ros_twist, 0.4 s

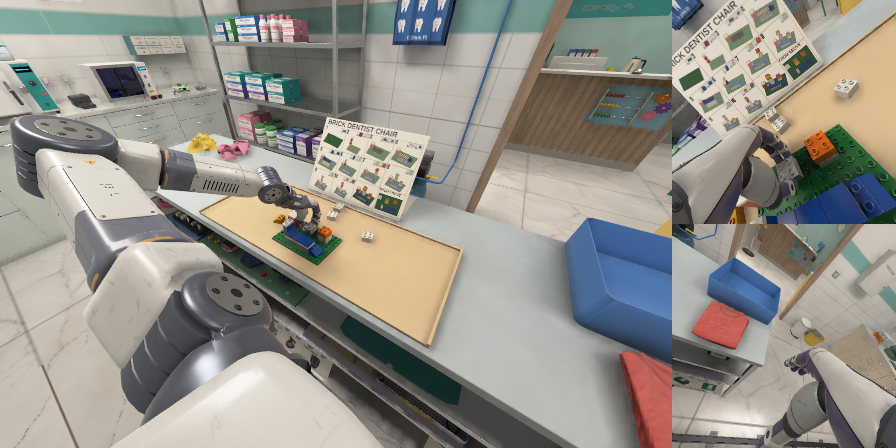R 351 -486 308, 0 0 -100, 100 0 0, 96, tips 15 -12 123, 21 106 124, 4 106 125, -13 107 122, -28 104 102. L 394 573 41, 3 -3 -100, -96 -27 -2, 26, tips 15 -27 124, 24 -68 125, 5 -67 125, -10 -43 56, -22 -42 51. Base. Head 52 39. Camera 103 67 517, 48 61 -63, 78 -62 0

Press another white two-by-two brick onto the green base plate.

right_twist: {linear: {x: 0.000, y: 0.000, z: 0.000}, angular: {x: 0.00, y: 0.00, z: 0.00}}
right_gripper: {position: 0.096}
right_thumb: {thumb_x: 0.000, thumb_y: 0.000, thumb_z: 0.000}
right_index: {index_x: 0.000, index_y: 0.000, index_z: 0.000}
right_middle: {middle_x: 0.000, middle_y: 0.000, middle_z: 0.000}
right_ring: {ring_x: 0.000, ring_y: 0.000, ring_z: 0.000}
right_little: {little_x: 0.000, little_y: 0.000, little_z: 0.000}
left_twist: {linear: {x: -0.008, y: 0.003, z: -0.002}, angular: {x: 0.00, y: 0.00, z: 0.02}}
left_gripper: {position: 0.010}
left_thumb: {thumb_x: 0.000, thumb_y: -0.002, thumb_z: -0.002}
left_index: {index_x: 0.000, index_y: 0.003, index_z: 0.000}
left_middle: {middle_x: 0.000, middle_y: 0.000, middle_z: 0.000}
left_ring: {ring_x: 0.000, ring_y: 0.000, ring_z: 0.000}
left_little: {little_x: 0.000, little_y: 0.000, little_z: 0.000}
cmd_vel: {linear: {x: 0.000, y: 0.000}, angular: {z: 0.000}}
head: {pan: 0.00, tilt: 0.00}
